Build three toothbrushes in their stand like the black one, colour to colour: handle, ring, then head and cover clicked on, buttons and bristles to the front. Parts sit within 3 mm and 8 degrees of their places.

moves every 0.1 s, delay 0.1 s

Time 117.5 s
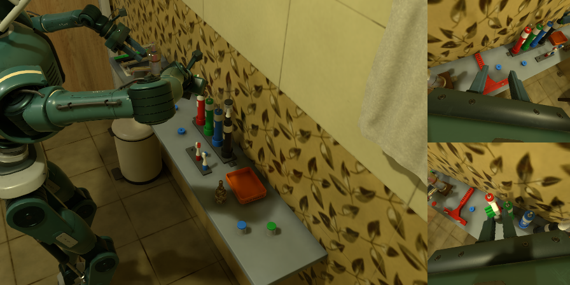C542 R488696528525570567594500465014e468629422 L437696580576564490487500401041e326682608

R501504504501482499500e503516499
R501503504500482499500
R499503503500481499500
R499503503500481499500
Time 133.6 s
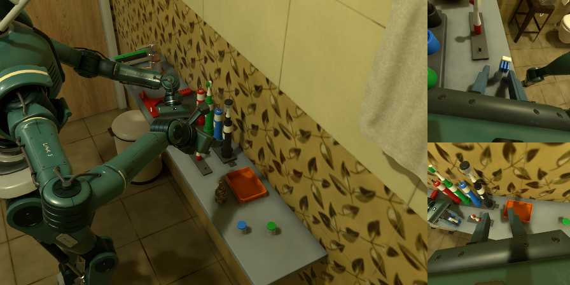C542 R500696467550564558576500435035e433649371 L469747521512564424401500485031e388699571

hold
hold
hold
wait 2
L500491500
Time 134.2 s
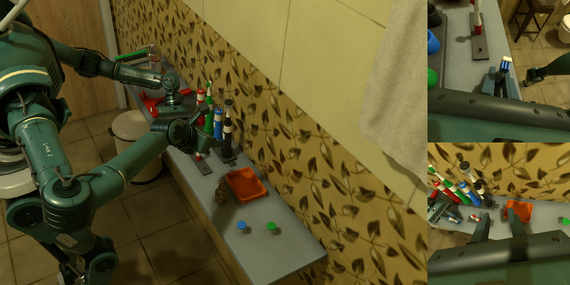C542 R500696467550564558576500435035e433649371 L469747521512564424401500485015e389699571

L500481500
L502472499500496500500
L503468498500492500500
L505466497500488500500e490501512
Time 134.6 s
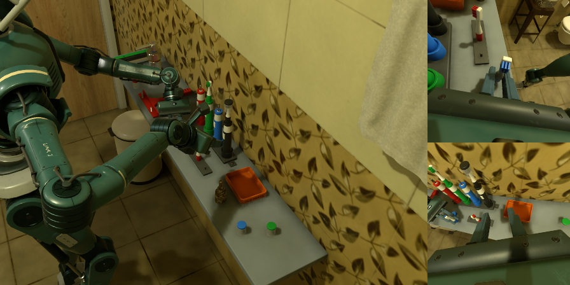C542 R500696467550564558576500435035e433649371 L469739520514564425402500482015e388698574

L508465496500484500500
L509465495499482500500
L508465496499482500500
L508466496500482500500
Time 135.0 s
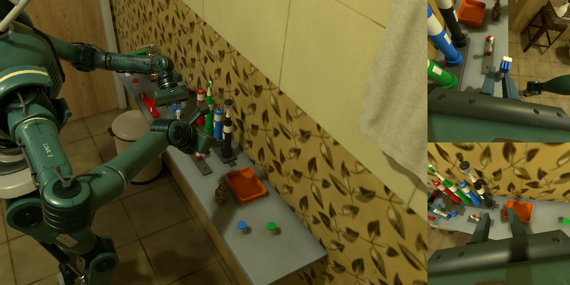C542 R500696467550564558576500435035e433650371 L472724519530565430408500461015e384698579

L508465497500482500500
L508465497499482500500
L508466497499482500500
L509468497500482500500e509495496
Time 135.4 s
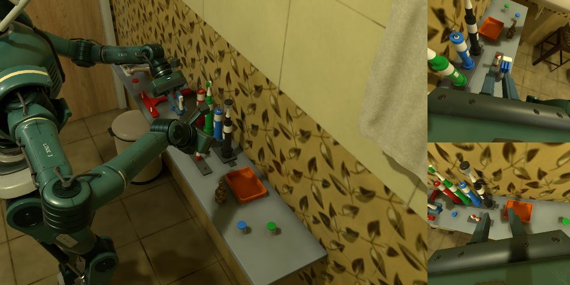C542 R500696467550564558576500435035e433650371 L475711518546564439420500440015e384695582

L510469498500482500500
L510474499500481500500
L511480500500481500500
L513484501500482500500
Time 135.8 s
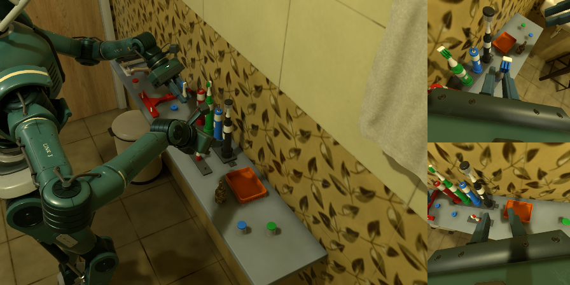C542 R500696467550564558576500435035e433650371 L480696517562564456442500419015e388693580

L515488502500482500500
L516492503500482500500
L516496504500482500500
L517500504500482500500
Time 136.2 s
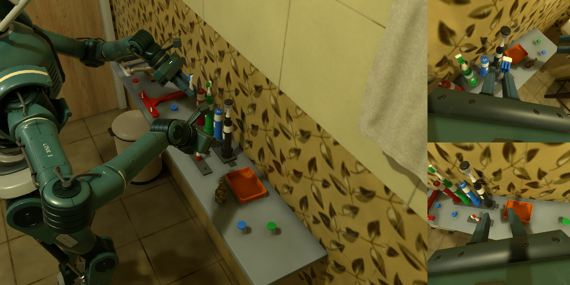C542 R500696467550564558576500435035e433650371 L486691518572564474466500406015e394691575

L518503504500482500500e513493486
L519505505500482500500e514487490
L519507507500482500500e515485490
L519508507500482500500e515484488
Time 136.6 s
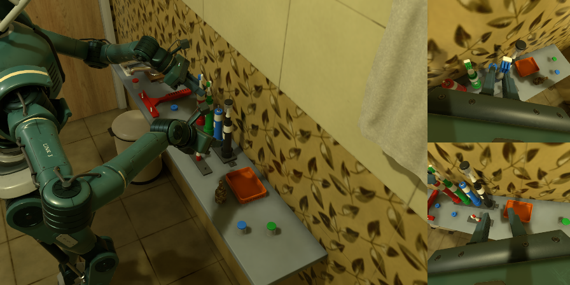C542 R500696467550564558576499435035e433649371 L494692519576564494493500400015e400687568

L519509506500482500500e516483486
L519509506500482500500e516483483
L518509506500482500500e516481481
L517507506500482500500e515480479
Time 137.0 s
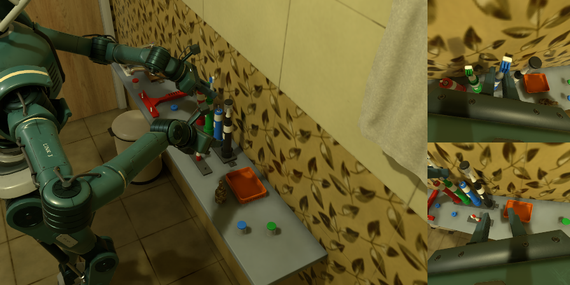C542 R500696467550564558576500435035e433650371 L502696522575564515520500402015e407680562

L516506505500484500500e514481477
L512505504500488500500e510485481
L508503503500492500500e506489487
L503502501e503495494
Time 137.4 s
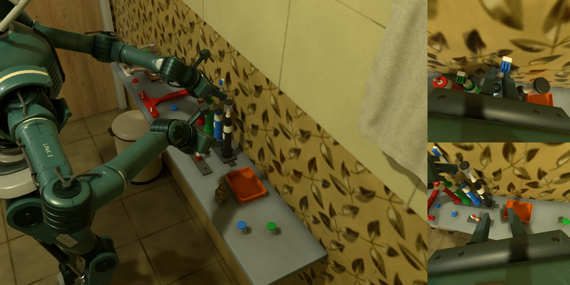C542 R500696467550564558576500435035e433649371 L509698524569564533543500410015e412672553

L501501500
L500500500500500500500
hold
L499500499
L495503495500498500500e501498499
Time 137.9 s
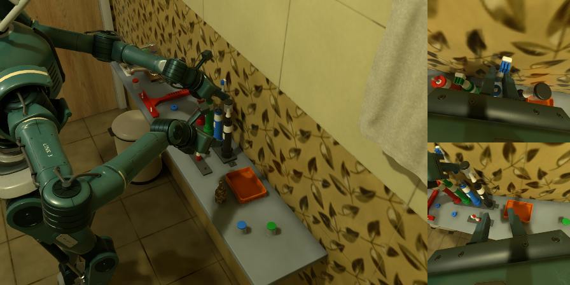C542 R500696467550564558576500435035e433649371 L510699525568564535546500411015e413671552

L490507492500495500500e501496498
L491508493500496500500e502497497
L495508496500498500500e502497498
L498509499e501498500
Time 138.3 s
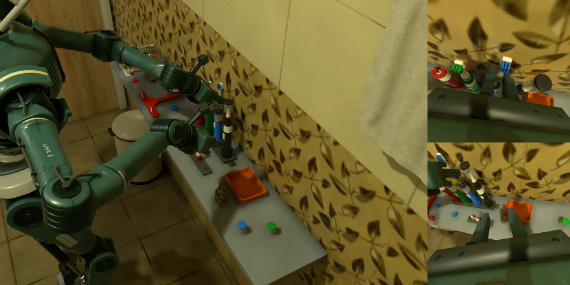C542 R500696467550564558576500435035e433650371 L507701522567564538550500413015e413670551

L499509500500499500500e501497500
L499511500e500499500
L500512499e500500499
L500515500e500501499
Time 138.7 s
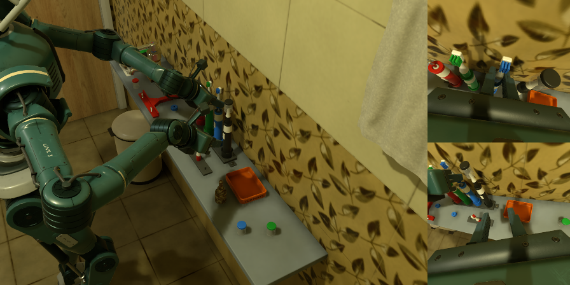C542 R500696467550564558576500435035e433649371 L506705522566564539551500414015e414669551

L500517500e500502498
L499518500e499503499
L500522501e499503499
L500519501
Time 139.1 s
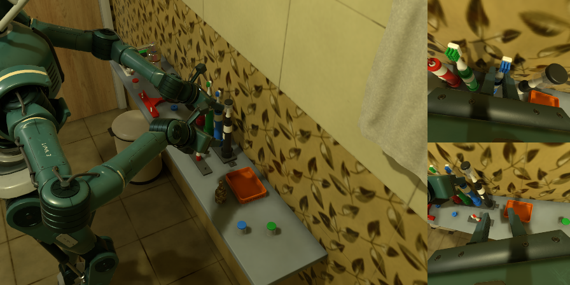C542 R499695467550564558576499435035e433649371 L506708522567562540551500414015e414669551

hold
hold
L500510501e501498500
L500503501e502490502
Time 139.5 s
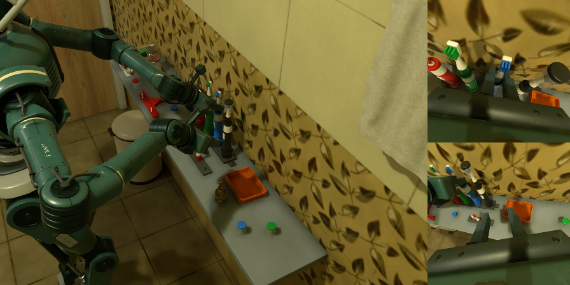C542 R499695467550564558576499435035e433650371 L506708522568562540551500414015e414668551

L501499501e502488502
R500500500 L500496500e502490501
hold
hold
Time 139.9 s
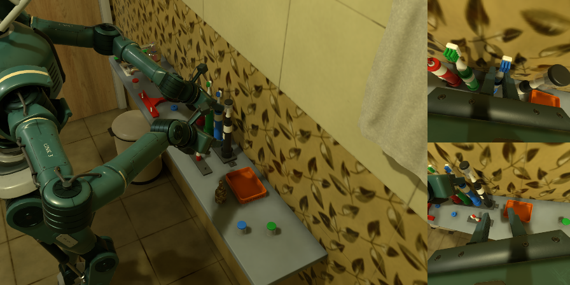C542 R500696467550564558576500435035e433650371 L506707522566564539551500414015e415664552

hold
hold
R500503502500497500500 L500502500
R499507506500494500500 L500504500e500496500
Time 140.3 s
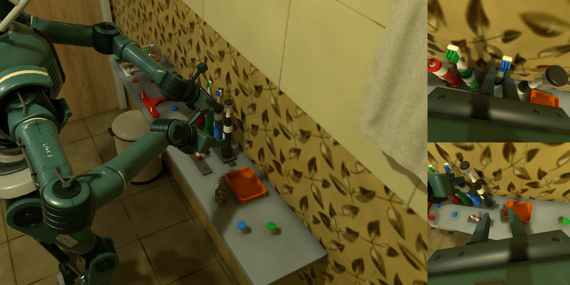C542 R500696467550564558576499435035e433650371 L506707522566564539551500414015e415663552

R498513510500489501500 L500504500
R497517512499486501500 L500501500500500501514
R497518514499484500500
R497519515499483500500 L499499499
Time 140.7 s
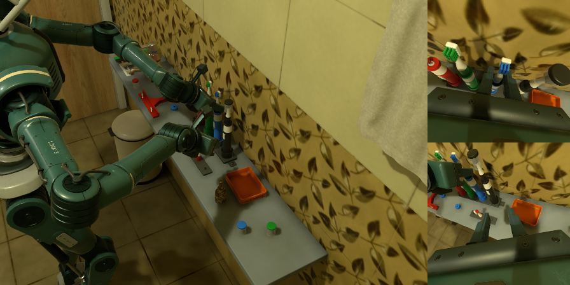C542 R499702472538566565586500450035e437649374 L506708522566564539551500414025e415662551

R497519514499483500500 L493494496
R496520514499482500500e520497514 L487488493
R496519514499482500500e520498516 L477483491
R497519514499482500500e521500517 L467481492500501500500
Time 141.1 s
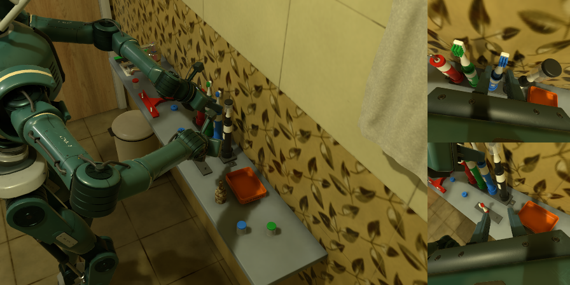C542 R497710478519567572597500474035e445648379 L502704520566564539551500414029e415661553

R496520514499482500500 L458487501500503500500
R496519514499482500500 L453495512500505500500
R496519514499483499500 L452499522500506500500
R496519513499483499500 L455500527500506500500
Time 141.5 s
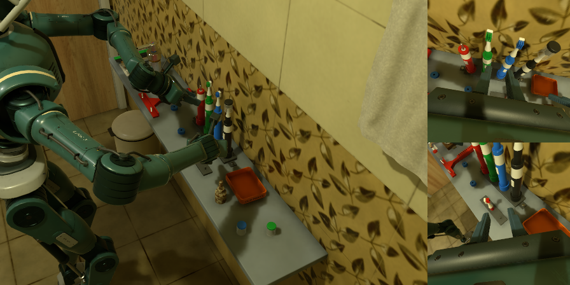C542 R496718484499568574600500501035e453650388 L484700522568564535546500411029e412659566

R496519513499482500500 L459499533500507501500
R496519513499482500500 L463499538500507501500
R496520513499482499500 L467499542500507501500
R496520512499483499500 L470498544500507500500e453490549
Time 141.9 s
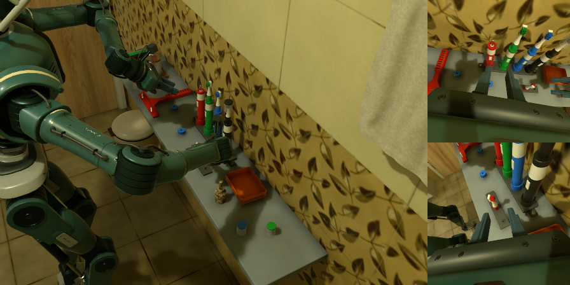C542 R494727490480569570596500528035e461655398 L467699536572564528536500407029e400658588

R496518511500484500500 L472497545500508500500
R496517510500485500500 L472498544500508501500
R498513508499488499500 L472498544500507501500
R499509505499492499500 L471498544500507500500e433489528
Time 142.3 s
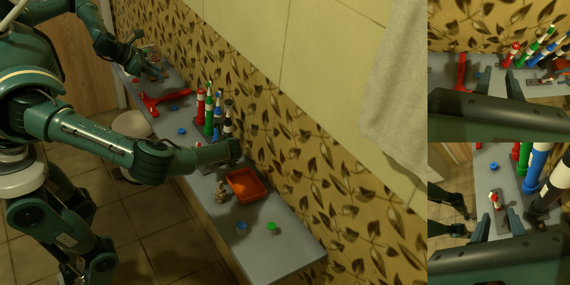C542 R492734495464569563587500550035e466661410 L454698556574564519525500403029e377655607

R499504502 L471497544500508500500
L472497544500508500500
R500500500500500500500 L472498544500507500500
L471498544500507500500
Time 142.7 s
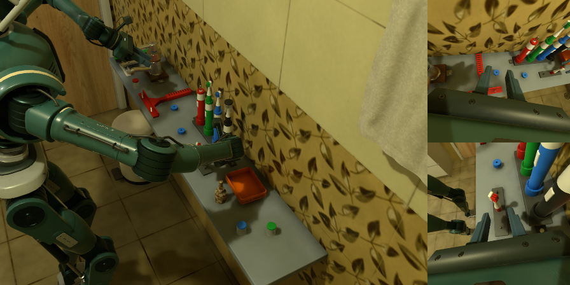C542 R492736496461569561584500554035e467662414 L442697575576564510513500401029e347651617

L472497543500507500500
L475497540500507500500
L481498531500505500500
L488499521500503500500
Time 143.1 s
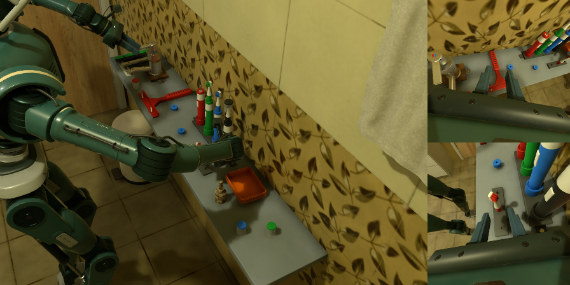C542 R492736496461569561584500554035e467662414 L431696593577564502503500400029e320649614

L494500510
L498500503
hold
hold
R496506505
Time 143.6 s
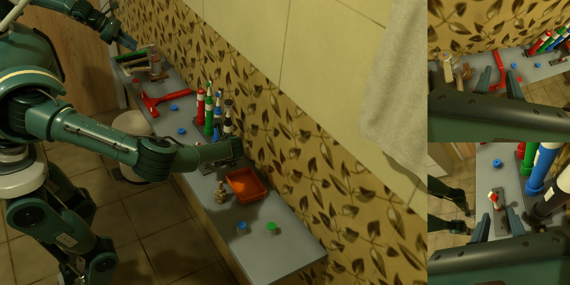C542 R492736496461569561584500554035e467662414 L428696596577564501501500400029e314649612

R492512510e502503508
R490515513
R492515513
R492515512
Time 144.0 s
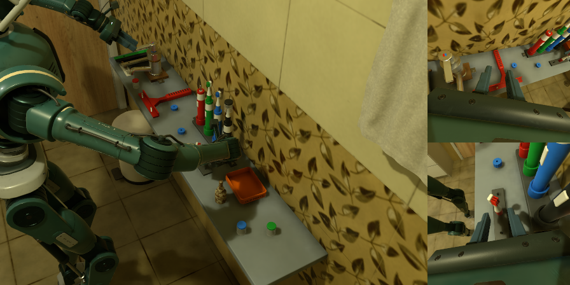C542 R489740499461569561584500554035e468664417 L428696596577564501501500400029e314649612

R493513510
R496507506
hold
R500500500
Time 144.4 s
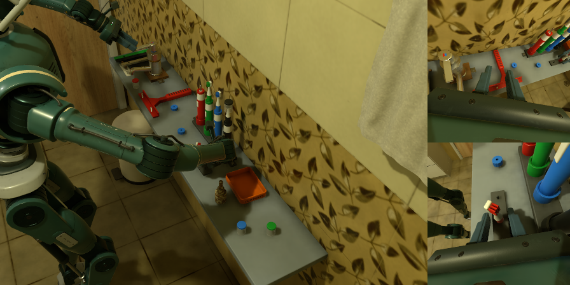C542 R486745503461569561584500554035e468667420 L428696596577564501501500400029e314649612

R500500500500500500464
hold
hold
hold
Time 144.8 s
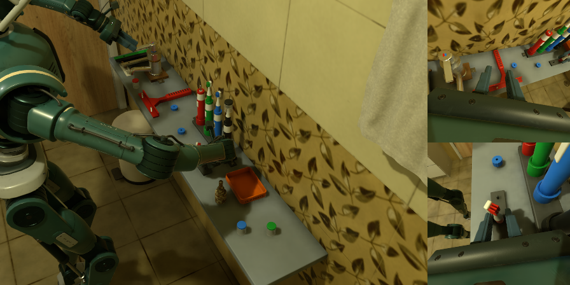C542 R486745503461569561584500554021e468667420 L428696596577564501501500400029e314649612

hold
hold
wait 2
R500491500
R500480500
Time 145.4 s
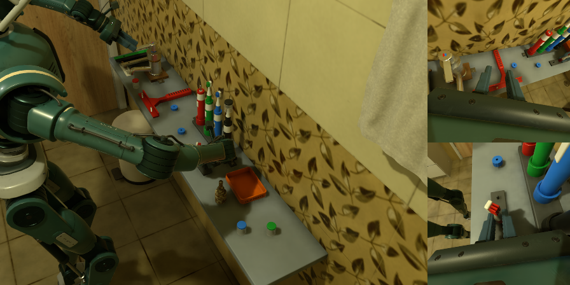C542 R486745503461569561584500554014e468667420 L428696596577564501501500400029e314649612

R498470500500503500500
R494464501500506500500
R490456502500509500500
R487451503500513501500e493468473
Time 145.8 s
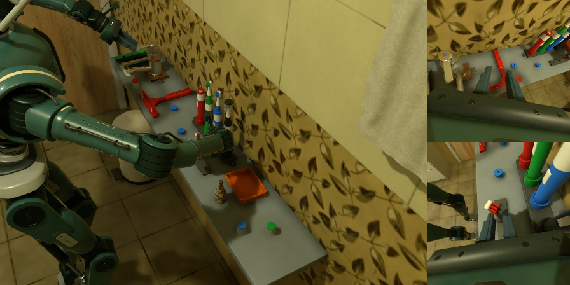C542 R485734504464570562587500550014e468660414 L428696596577564501501500400029e314649612

R486449504500515501500e491466474 Le500500500
R486451504500516501500e489467477 L500500500
R488458505501517501500
R491466507500518501500
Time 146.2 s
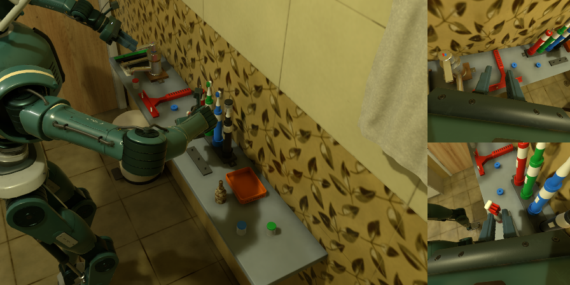C542 R480712505479570568595500530014e464646403 L428696596576564501501500400029e314649612

R493474508500518501500e494476494
R494480508500518501500e496482498
R495485508500518501500e498487501
R496489508499517501500e501494504
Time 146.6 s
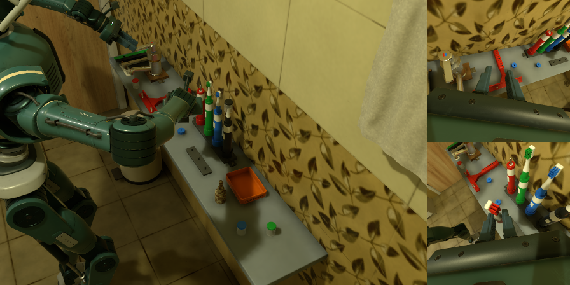C542 R477700508498570572600500503014e461636400 L428696596577564501501500400029e314649612

R496492509499518501500e503502504
R498494509500519500500e505507506
R500494509500519500500
R500495508500519500500
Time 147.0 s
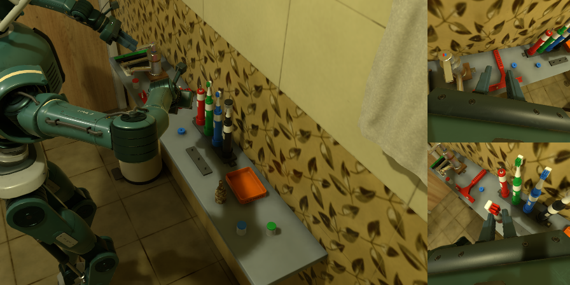C542 R475696512517570569597500477014e462636401 L428696596577564501501500400029e314649612

R499495508500519500500
R500494508500519500500
R500495508500519500500
R498496508500519501500e510496529
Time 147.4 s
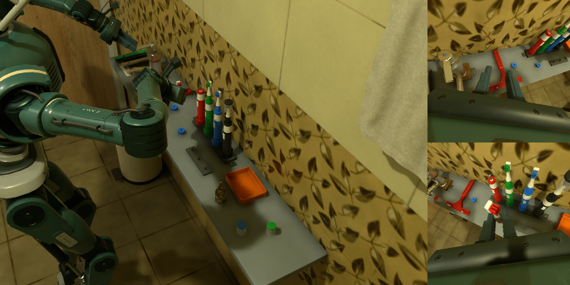C542 R475693515536569562587499450014e466638408 L428696596576564501501500400029e314648612

R498495508500519501500
R499495508499519500500
R499495507499519500500
R498495507499519500500
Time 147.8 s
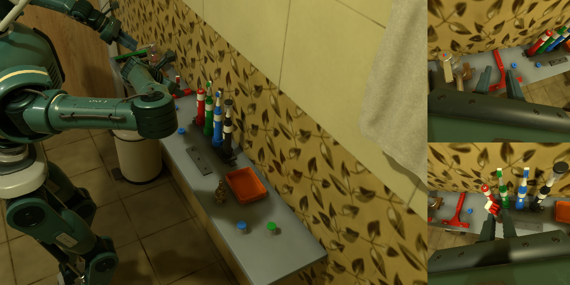C542 R474691519552569550569500428014e470636422 L428696596576564501501500400029e314649612

R497496507500518500500
R497496507500518500500e501494536
R498495506499519500500
R498494507499519500500e496489538
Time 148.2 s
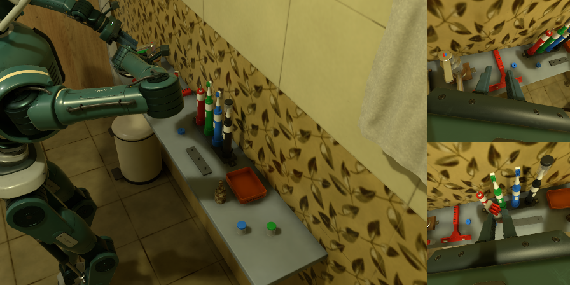C542 R473689522564569534547500412014e472634438 L428696596576564501501500400029e314649612

R499496508500518500500e495491535
R501498508500518500500
R503500509499518500500
R506501511499519500500
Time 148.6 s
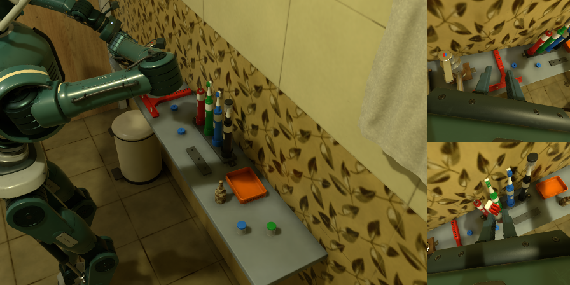C542 R473687525570569515520500402014e470631453 L428696596577564501501500400029e314648612

R509504514500519500500
R514507516500518500500
R521512520500517500500
R528517523500517500500
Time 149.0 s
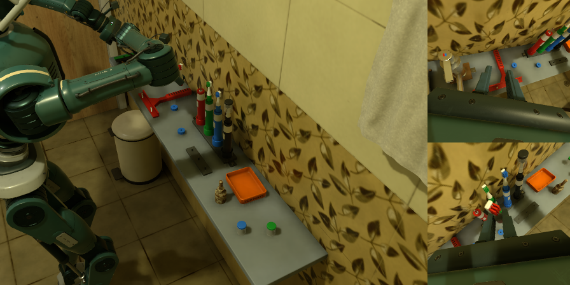C542 R477689531572570494492499400014e467635466 L428696596576564501501500400029e314649612

R532520525500517499500
R532521525501515499500
R526517520501511499500
R519511513500507500500
